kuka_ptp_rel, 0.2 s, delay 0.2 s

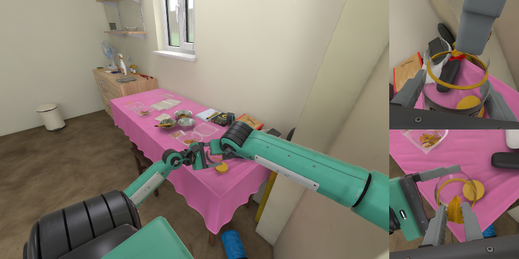R joints 92 -18 -92 76 -115 57 45, 513 379 205, 35 54 -77, 84 -54 0, 23. L joints -13 34 23 122 -113 40 -65, 550 420 142, 93 -32 -20, -37 -67 -65, 79. Torso joints 544. Camera 113 71 617, 56 64 -53, 75 -66 0

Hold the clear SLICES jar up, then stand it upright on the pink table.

R: PTP_REL {A1 -0.27, A2 -0.46, A3 -0.07, A4 -1.22, A5 0.20, A6 -0.36, A7 -0.79}
R: GRIP(20.5)
L: GRIP(76.5)
